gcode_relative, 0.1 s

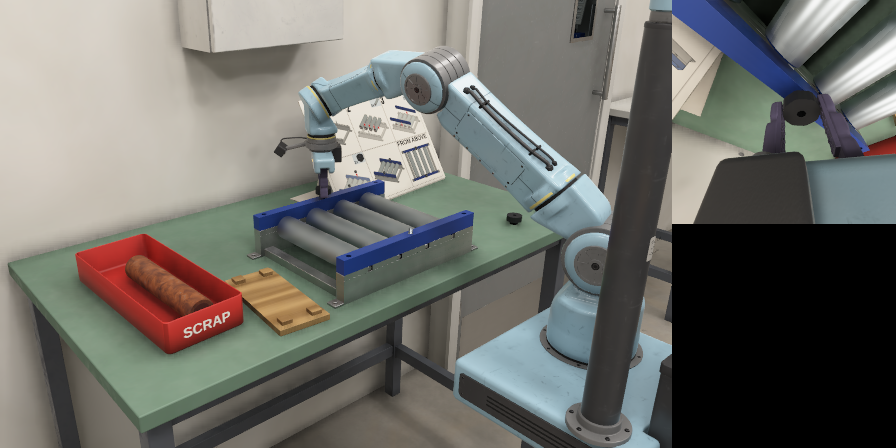R 689 85 110, 0 -1 -100, -83 56 0, 34. Base. Camera -399 951 589, 71 -59 -38, -64 -77 -1

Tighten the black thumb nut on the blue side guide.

G91 G1 X-3.1 Y-1.9 Z0.0 A0.0 B-0.1 C-11.8 S0.4
